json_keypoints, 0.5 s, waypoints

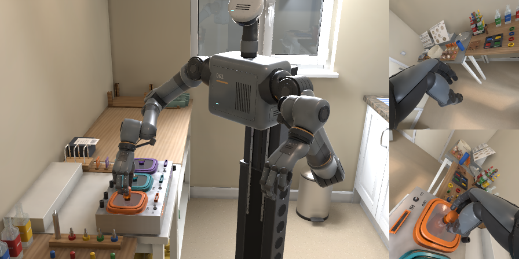R 503 -176 1011, 0 -1 -100, 83 55 0, 35, tips 16 21 124, 26 73 125, 6 72 125, -13 41 63. L 455 436 1239, 0 -1 -100, -100 -1 0, 36, tips 17 -20 124, 26 -73 124, 6 -73 124, -13 -40 67. Base. Camera 1254 956 1767, -65 -67 -36, -72 69 1
{"right": {"points": [502.8, -174.6, 1131.4, 479.9, -191.1, 1011.5, 525.9, -160.5, 1011.2], "thumb": [16.3, 21.1, 123.6], "index": [25.9, 73.3, 125.0], "middle": [5.6, 72.4, 124.7], "ring": [-13.2, 40.8, 63.0]}, "left": {"points": [454.7, 436.8, 1359.4, 426.8, 435.8, 1239.4, 482.8, 436.1, 1239.4], "thumb": [16.6, -20.5, 123.9], "index": [25.9, -72.8, 124.4], "middle": [5.6, -73.1, 124.2], "ring": [-13.1, -40.5, 66.7]}, "base": [0.0, 0.0, 0.000]}

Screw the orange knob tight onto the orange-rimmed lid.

{"right": {"points": [504.5, -178.6, 1132.6, 506.8, -206.5, 1012.7, 502.4, -150.9, 1012.6], "thumb": [16.6, 20.8, 123.6], "index": [25.7, 73.1, 125.0], "middle": [5.6, 72.5, 124.6], "ring": [-13.3, 40.4, 65.9]}, "left": {"points": [454.5, 436.7, 1359.3, 426.2, 436.0, 1239.3, 482.7, 436.6, 1239.2], "thumb": [16.6, -19.7, 123.4], "index": [25.9, -73.1, 124.4], "middle": [5.6, -73.8, 124.3], "ring": [-13.2, -40.4, 66.8]}}
